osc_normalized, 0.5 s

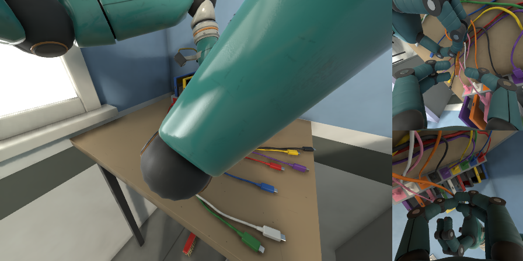R 487 192 100, 92 35 -20, -25 89 38, 0, tips 0 -8 129, 12 3 130, -12 4 130. L 510 158 116, -23 -34 -91, 72 57 -39, 23, tips 0 20 130, 12 -20 131, -12 -19 131. Base. Head 29 32. Camera 187 43 253, 74 40 -53, 48 -88 0

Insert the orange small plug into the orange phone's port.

[0.000, 0.000, 0.000, 0.000, 0.000, 0.000, 0.99, 0.000, 0.000, 0.000, 0.000, 0.000, 0.000, 0.000, 0.000, 0.000, -0.020, -0.021, -0.076, 0.007, 0.024, 0.006, 0.64, 0.000, 0.000, 0.000, 0.000, 0.000, 0.000, 0.000, 0.000, 0.000, 0.000, 0.000, 0.000, 0.000, 0.000]
